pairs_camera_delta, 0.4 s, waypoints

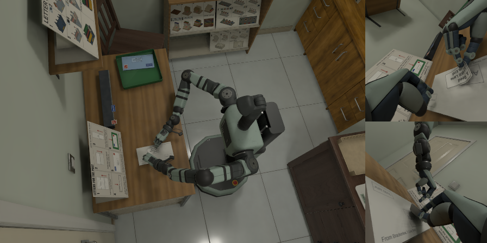R -161 158 1797, -47 77 42, -38 26 -89, 0, tips 13 35 104, 14 45 105, 5 37 56, -8 35 49. L -216 225 1754, -36 16 92, 75 64 18, 0, tips 18 -37 68, 14 -40 105, 5 -37 62, -8 -33 56. Base. Camera 2589, 7 -37 -93

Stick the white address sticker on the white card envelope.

R: position x=+2 y=+4 z=+13 grip=+1 thumb thumb_x=+1 thumb_y=+4 thumb_z=-1 index index_x=+0 index_y=-3 index_z=-1 middle middle_x=+0 middle_y=+0 middle_z=-1 ring ring_x=+0 ring_y=+1 ring_z=-1 | L: position x=+0 y=+0 z=+0 thumb thumb_x=+0 thumb_y=-1 thumb_z=+0 index index_x=+0 index_y=+0 index_z=+0 middle middle_x=+0 middle_y=+1 middle_z=+1 ring ring_x=+0 ring_y=+0 ring_z=+0 | base forward=+0 left=+0 turn_left=+0.0
